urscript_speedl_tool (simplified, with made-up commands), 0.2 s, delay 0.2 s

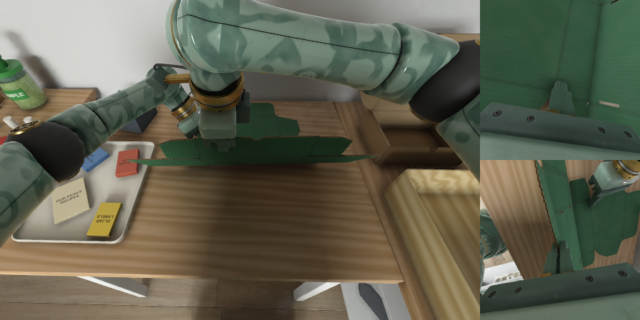R -31 296 275, -1 99 17, -2 -17 99, 3. L -73 472 431, 54 82 -21, 1 -25 -97, 0. Base. Head 0 52. Camera 491, 0 78 62, 100 0 0

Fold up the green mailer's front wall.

right: speedl(in_tool([-0.001, 0.183, 0.004, 0.10, -0.01, 0.00]), a=5)
right: rq_move(255)
left: speedl(in_tool([0.000, 0.000, 0.000, 0.00, 0.00, 0.00]), a=5)
left: rq_move(255)
set_base([-0.002, 0.000, 0.00])
set_head([0.00, 0.00])
